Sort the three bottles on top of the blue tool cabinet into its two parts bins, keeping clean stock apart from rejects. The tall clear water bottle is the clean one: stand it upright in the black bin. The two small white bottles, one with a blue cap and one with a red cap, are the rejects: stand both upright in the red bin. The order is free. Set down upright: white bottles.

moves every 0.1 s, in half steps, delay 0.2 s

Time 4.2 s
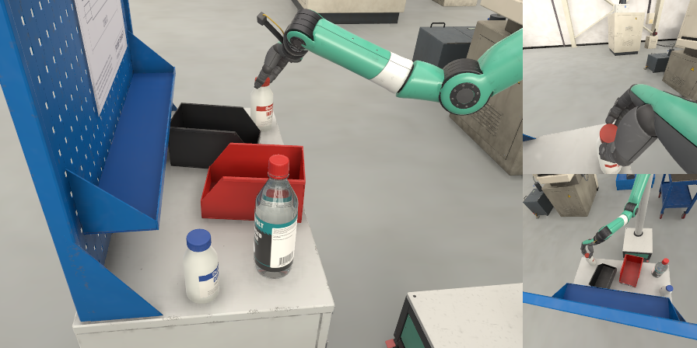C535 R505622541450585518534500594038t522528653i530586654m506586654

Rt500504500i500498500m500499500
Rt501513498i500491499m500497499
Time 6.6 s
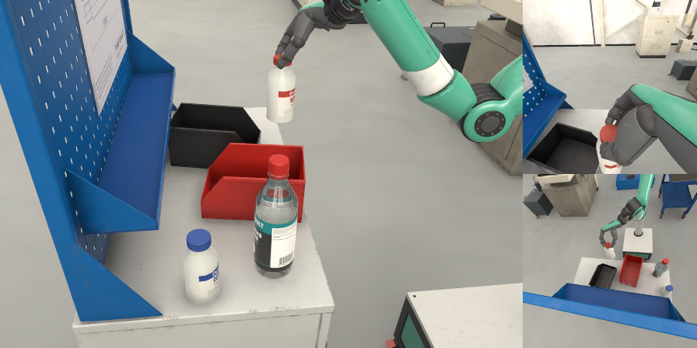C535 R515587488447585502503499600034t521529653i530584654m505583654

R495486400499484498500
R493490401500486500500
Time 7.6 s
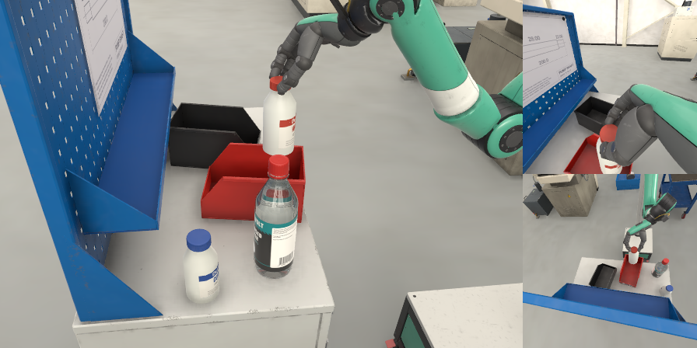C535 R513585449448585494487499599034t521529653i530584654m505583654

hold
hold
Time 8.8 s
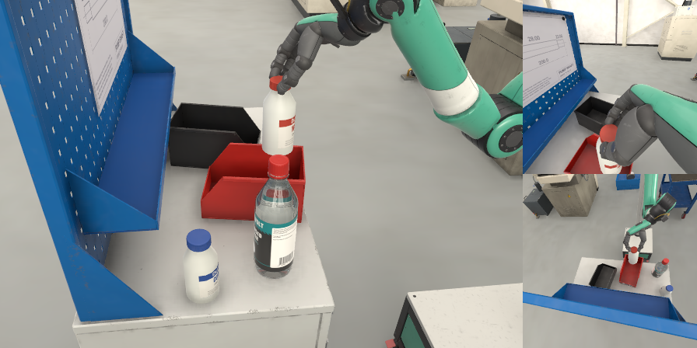C535 R513585450448585493487500599034t521529653i530584654m505583654

R500568500
R500588500
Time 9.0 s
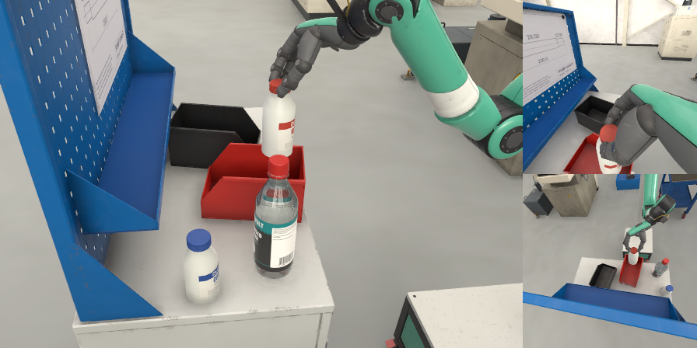C535 R513588450448585493487500599034t521529653i530584654m505583654

R500598500503500500500
R500598500
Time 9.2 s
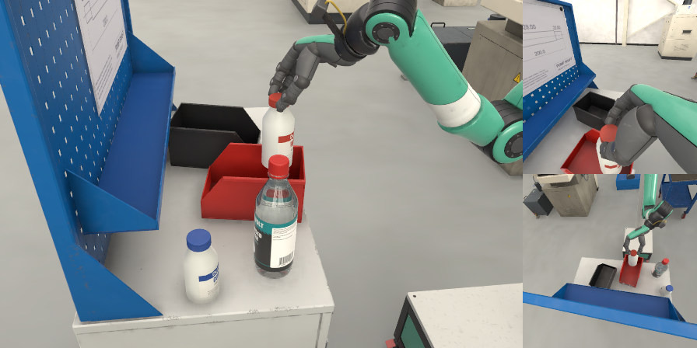C535 R513596450448585493487500599034t521529653i530584654m505583654

R500582500500500500500
R500560500
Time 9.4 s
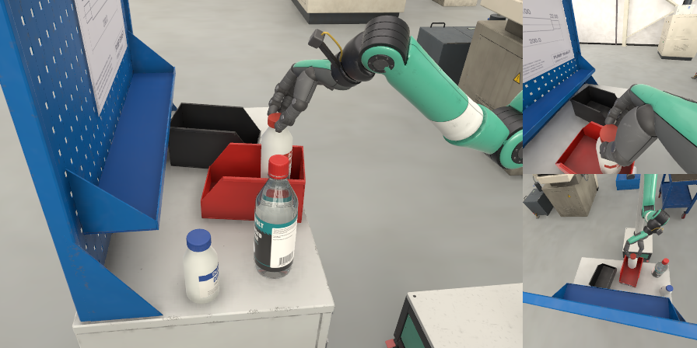C535 R513608450448585494487498599034t521529653i530584654m505583654

R501540502
R501524502t502517496i499489497m501495498
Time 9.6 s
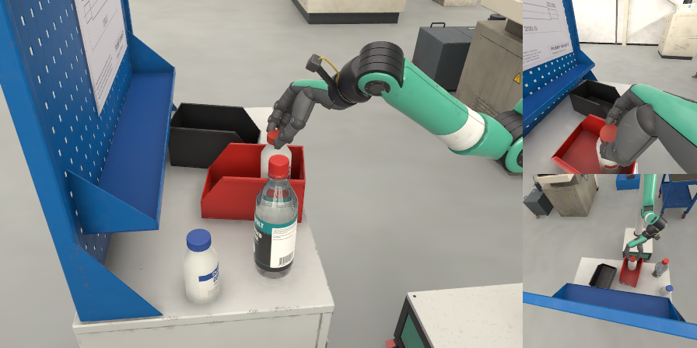C535 R513618450448585494487499599034t521529653i530584654m505583654

R503512500t501506499i500496499m500498499
Rt500499500i500501500m500501500
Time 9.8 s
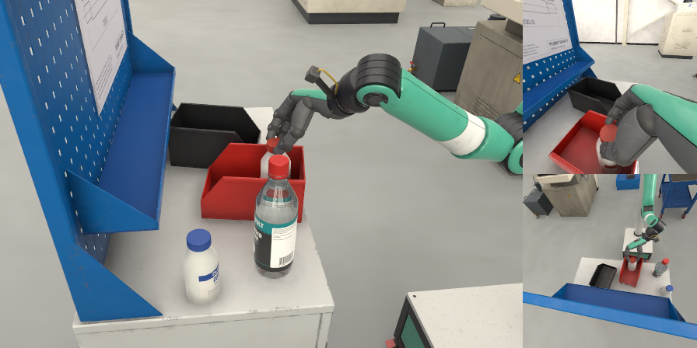C535 R513621450448585494487499599034t521529653i530584654m505583654

R499502498i500501500m500501500
Rt499498500i500501500m500502500
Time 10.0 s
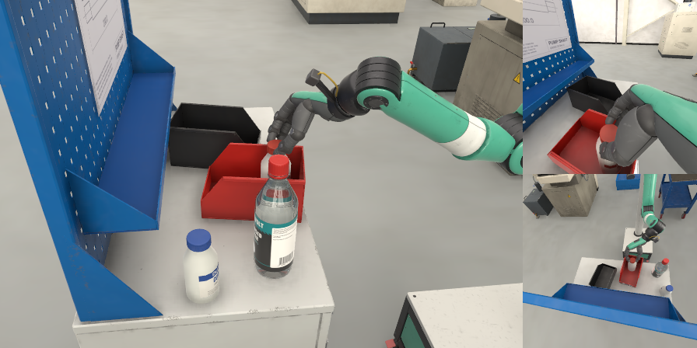C535 R513621450448585494487499599035t522529653i530585654m505584654

Rt500498500i500502500m500502500
Rt500495500i500506500m500507500
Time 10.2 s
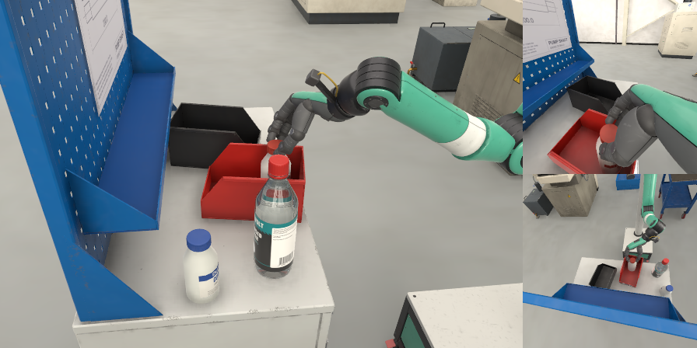C535 R513621450448585494487499599038t522528653i530586655m505585654

Rt500494500i500509500m500509500
Ri500507500
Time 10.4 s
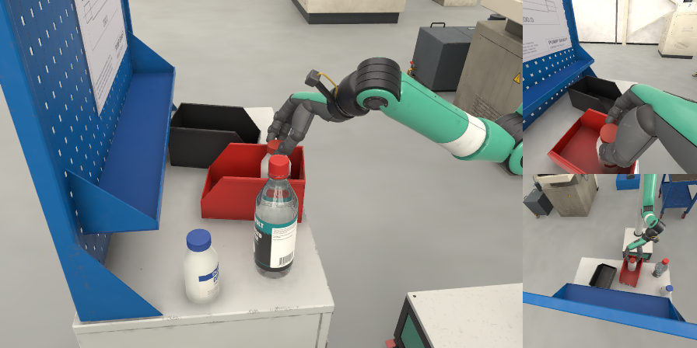C535 R513621450448585494487499599041t521526653i530587655m505587654

Ri500503500
hold
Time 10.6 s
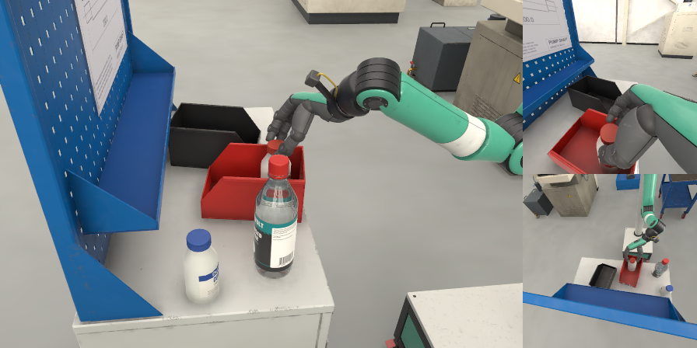C535 R513622450448585494487499599051t521522653i530594655m505593654

hold
hold
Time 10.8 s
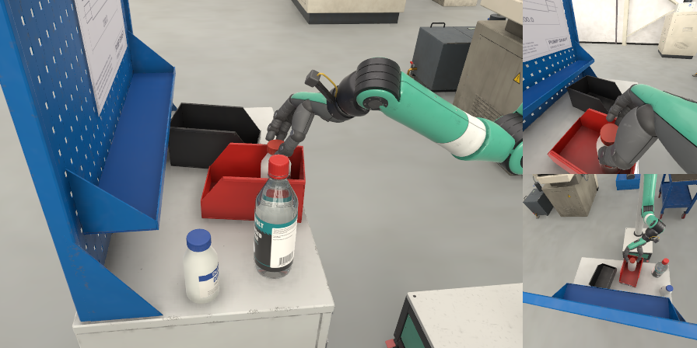C535 R513621450448585494487499599054t521521653i530595655m505595654

R506484501t500496500i500504500m501504500
R511468501
R519452498500498500500
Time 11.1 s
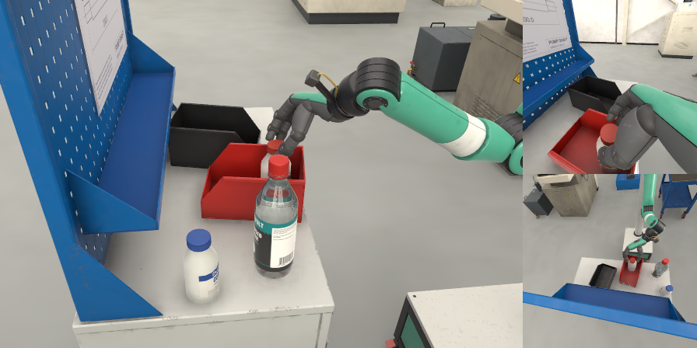C535 R513621450448585494487499599054t521521653i530595655m505595654

R524444489500496500500t500498500m500502500
R528450468498492501500t500493500i500507500m500507500
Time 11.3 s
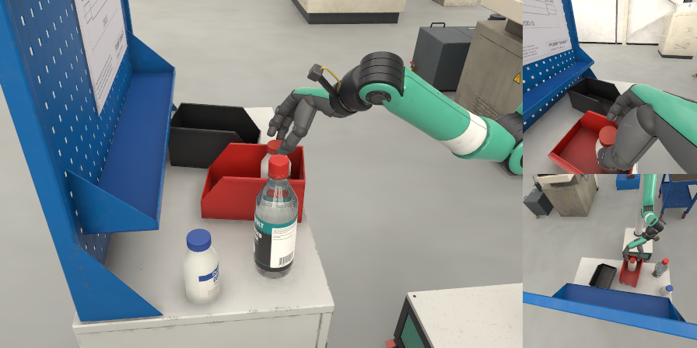C535 R515617450448585494487499599061t521518653i530599655m506598654

R528464445498490501500t500488500i500512500m500512500
R529474426500486500500t500484500i500516500m500516500
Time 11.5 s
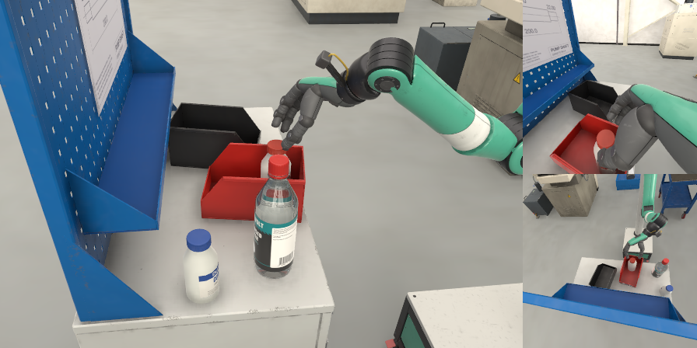C535 R517612449448585493485499599062t521517653i530599655m506599654

R530478415498482501500t500484500i500514500m500516500
R530480412497482502500i500510500m500510500
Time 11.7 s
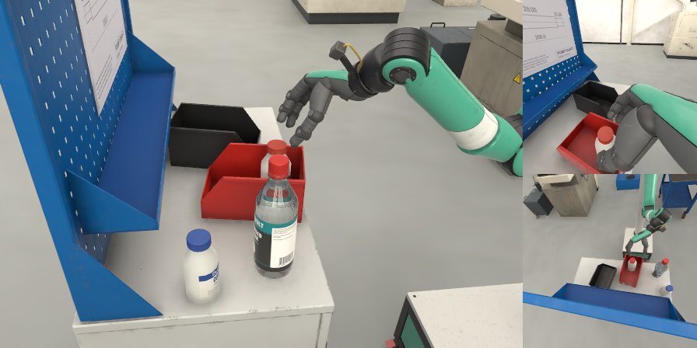C535 R520607443447584491481499598075t521511653i530606655m506606654

R530484412498482501500
R527486415498482501500
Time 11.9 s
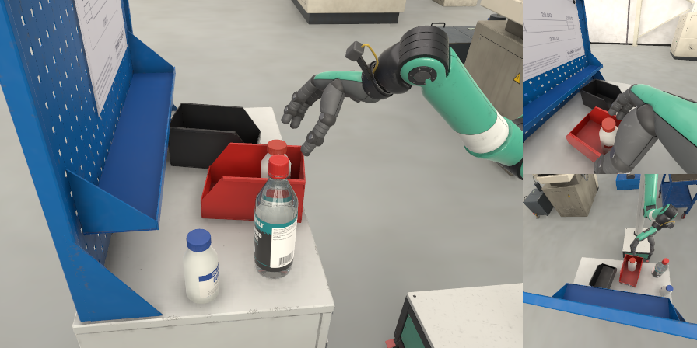C535 R523605433447584487475499597097t521500653i530617655m506617654

R522488421498484501500
R510500439498490501500
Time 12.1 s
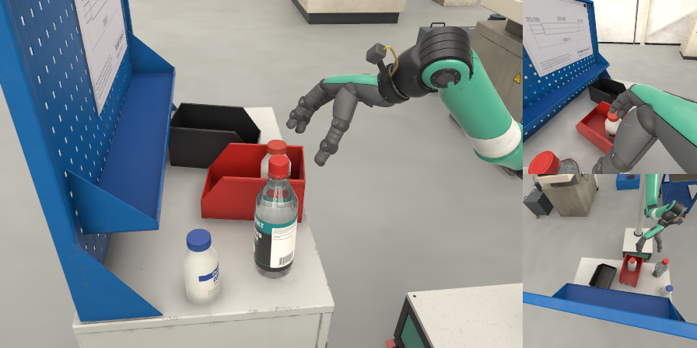C535 R527603423448584483468499595106t521495653i530621655m506621654

R499510457498494501500
R490516475
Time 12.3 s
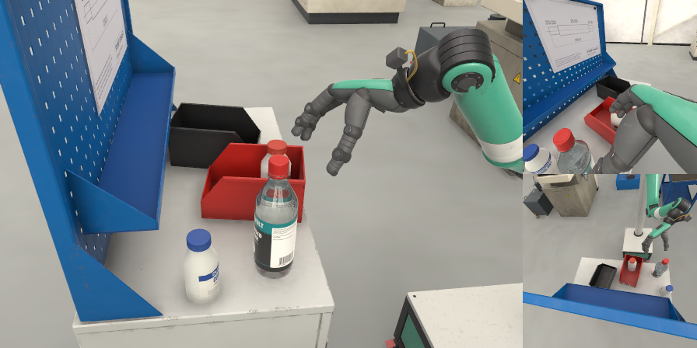C535 R529601414448583480463499593106t521495653i530621655m506621654

R486518486
R488514494
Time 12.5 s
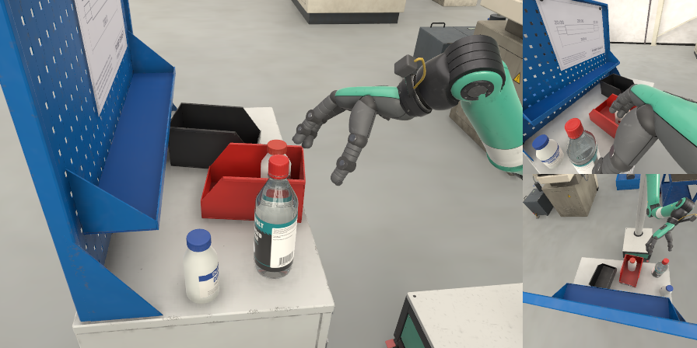C535 R529602409448583478461499592106t521495653i530621655m506621654

hold
hold
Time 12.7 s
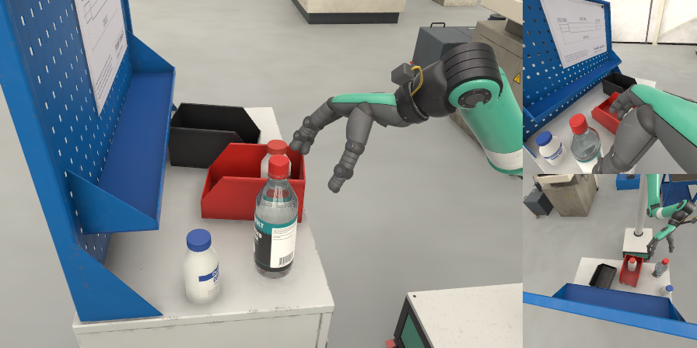C535 R527605407449583478460500592106t521495653i530621655m506621654

hold
R491512495t500504500i500498500m500497500
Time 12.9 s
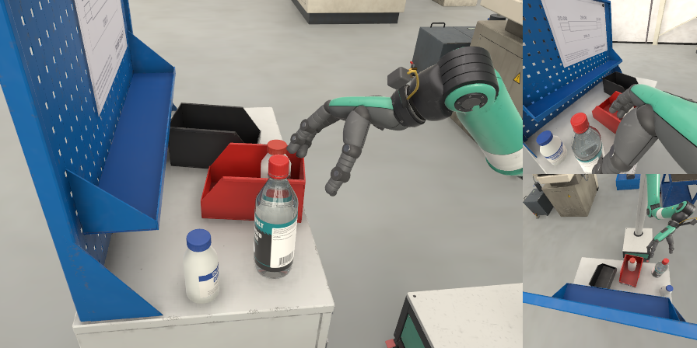C535 R527605407448583478460500592106t521495653i530621655m506621654

R477528490t500506500i500492500m500494500
R462546484t500506500i500490500
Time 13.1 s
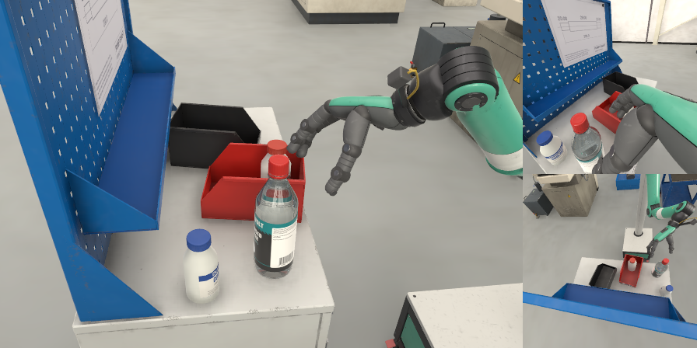C535 R527605407448583478460500592106t521495653i530621655m506621654

R453558479t500505500i500496500m500495500
R454556480t500502500i500501500m500499500
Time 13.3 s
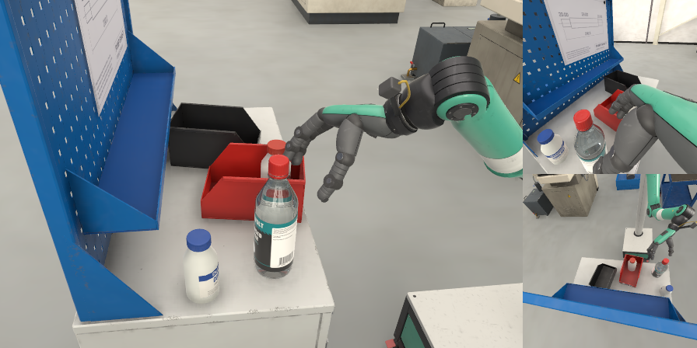C535 R523610405449583478460500592096t521500653i530615655m506617654

R462548484t500507500i500497500m500497500
R472536487t500502500i500499500
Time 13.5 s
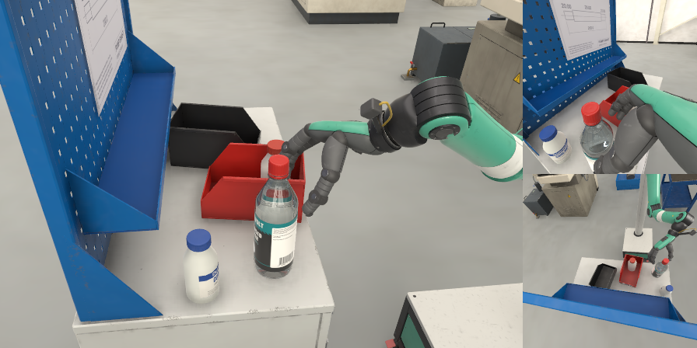C535 R518617403449583478460500592091t521502653i530613655m506614654

R480524490t500505500i500498500
R491512495t500499500m500499500
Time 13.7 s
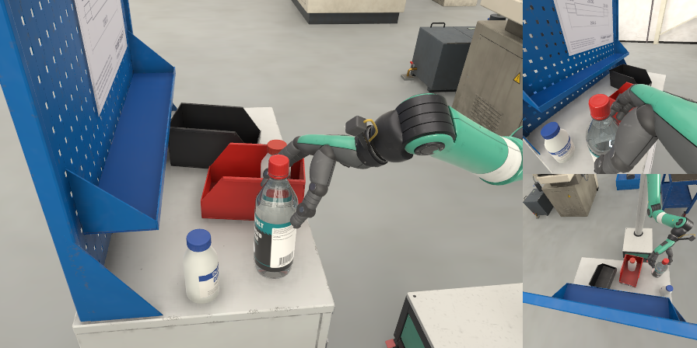C535 R514621401449583478460500592087t521506653i530612655m506613654

hold
R500500500
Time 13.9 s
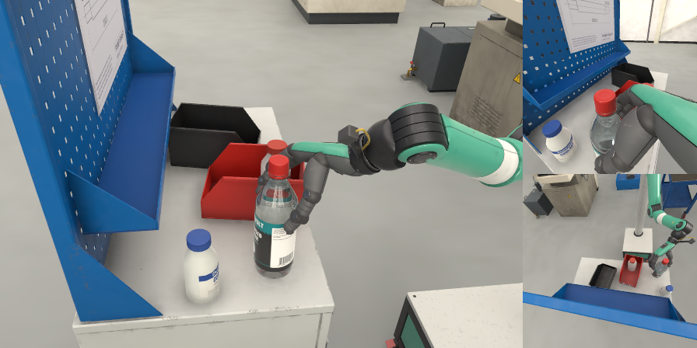C535 R512624400449583478460500592085t521507653i530611655m506612654

Rt500503500i500498500m500497500
Rt500505500i500496500m500495500
Rt500505500i500496500m500495500
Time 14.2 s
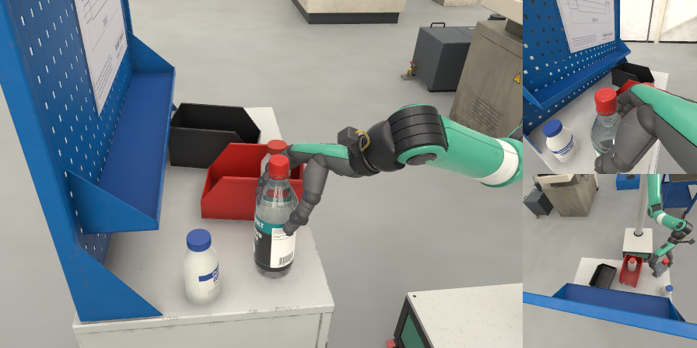C535 R512624400448583478460500592086t521506653i530611655m506612654

Rt500505500i500496500m500495500
Rt500504500i500496500m500495500
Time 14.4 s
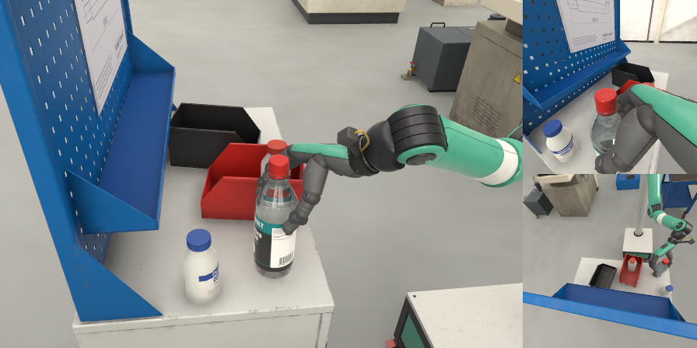C535 R512624400448583478460500592081t521508653i530609655m506609654

Rt500504500i500496500m500495500
Rt500499500i500496500m500495500
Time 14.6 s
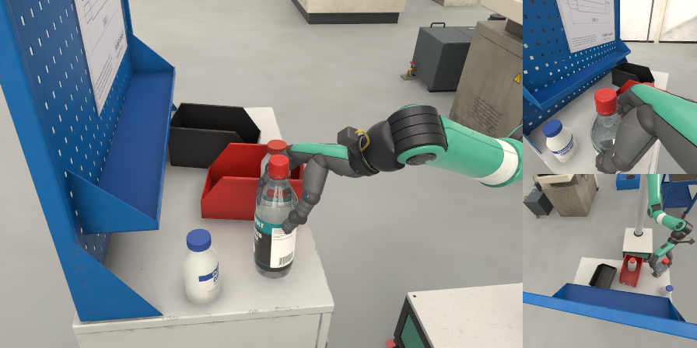C535 R512624400448583478460500592074t521512653i530606655m506605654

Ri500496500m500501500
Rt500504500i500498500m500499500
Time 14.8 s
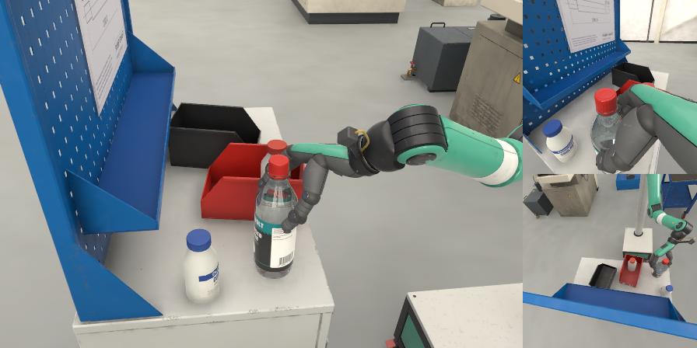C535 R512624400448583478460500592071t521512653i530603655m506603654

Rt501515499i500494499m500497499
Rt501523498i500488499m500493499
Rt501524497i500486499m500492499
Rt501525497i499484499m500490499
